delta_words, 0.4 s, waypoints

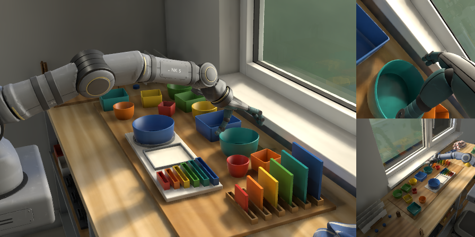R 151 574 1232, 6 100 -3, 93 -4 38, 81, tips 12 -29 91, 17 108 92, 3 107 93. Base. Camera 651, -2 39 92, 100 4 0

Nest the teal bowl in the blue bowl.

R left 1 down 4t500499498i501502497m500504497 B500500500
